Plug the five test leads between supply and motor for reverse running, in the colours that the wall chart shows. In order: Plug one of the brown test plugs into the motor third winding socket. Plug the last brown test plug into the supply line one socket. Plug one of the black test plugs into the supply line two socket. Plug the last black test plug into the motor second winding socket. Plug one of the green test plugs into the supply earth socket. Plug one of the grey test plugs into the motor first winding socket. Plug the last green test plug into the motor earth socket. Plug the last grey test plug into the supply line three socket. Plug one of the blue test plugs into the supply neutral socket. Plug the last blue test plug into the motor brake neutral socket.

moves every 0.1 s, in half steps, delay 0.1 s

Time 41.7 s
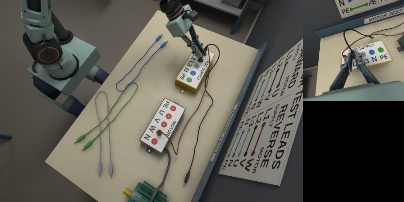C569 R544644357558574466450499414010e429547378

R500502500
R500504500
R500506500
R502508499
R502510499
R500512500
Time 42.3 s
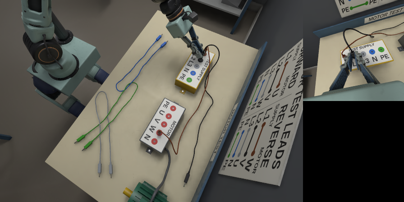C569 R544646357558574466450499414010e429547379

R498520501
R500526500500500500500
R500530500
R500532500
R500534500
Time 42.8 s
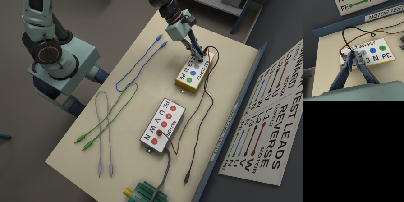C569 R544650357559573466450500414011e431549382

R500530500
R500522500
R500512500
R500502500
R500496500
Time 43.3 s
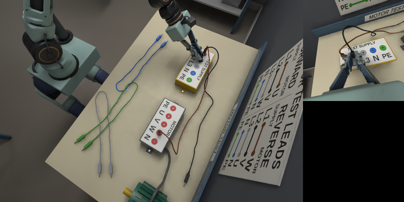C569 R544650357559573466450500414010e431549382

R498494501
hold
hold
R498498501
R498500501500500500513
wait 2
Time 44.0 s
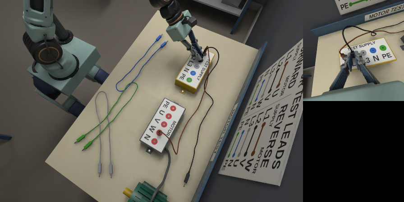C569 R544650357558574466450500414012e431549381

hold
R501498502
R495490504
R486478508
R477462513
